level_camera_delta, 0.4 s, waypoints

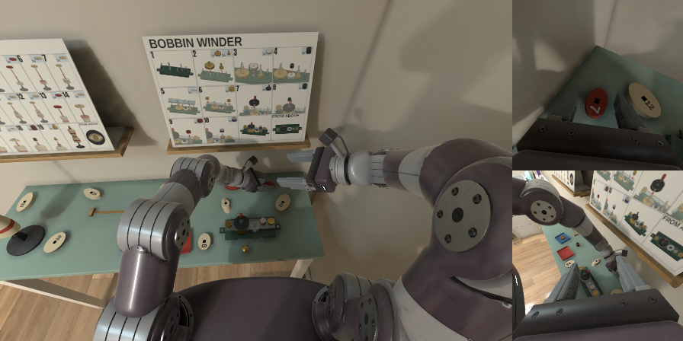R 82 430 353, -75 52 41, 38 -18 91, 67. L 46 757 552, 74 60 31, 38 0 -92, 63. Base. Camera 795, 0 78 63, 100 0 0

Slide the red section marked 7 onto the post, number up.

R500500500500500500500 L507515500
